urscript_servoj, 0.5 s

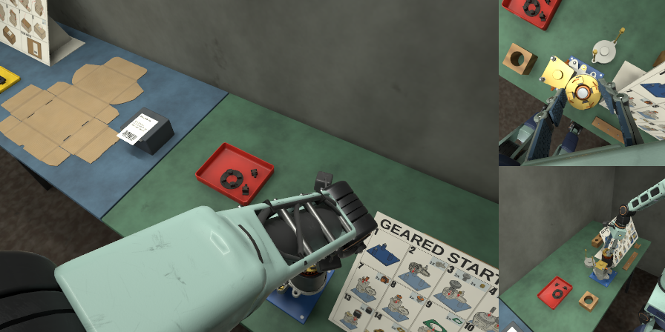R joints 54 10 41 128 14 36 -70, 430 -30 1074, 21 22 -95, 71 -70 0, 63. Torso joints 442. Base. Camera 163 -159 1719, 45 42 -79, 58 -81 -10
servoj([0.9338, 0.1821, 0.7221, 2.2319, 0.2506, 0.6265, -1.2131])
rq_move(139)
set_torso([0.442])
set_base([0.000, 0.000, 0.0000])

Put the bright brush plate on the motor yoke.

servoj([0.9287, 0.1915, 0.7185, 2.2370, 0.2444, 0.6122, -1.2089])
rq_move(156)
